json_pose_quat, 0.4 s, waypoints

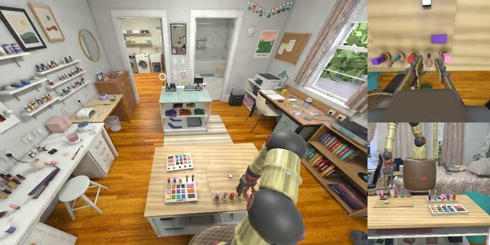R 350 -366 106, -1 0 -100, -17 -99 0, 34. Base. Camera 60 164 1092, 76 -20 -61, -25 -97 0
{"arm": {"position": [0.350, -0.366, 0.106], "rotation": [0.002, -0.996, 0.084, 0.006], "gripper": 0.034}, "base": [0.000, 0.000, 0.000]}

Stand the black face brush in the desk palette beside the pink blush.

{"arm": {"position": [0.350, -0.366, 0.107], "rotation": [0.001, -0.996, 0.084, 0.005], "gripper": 0.011}}
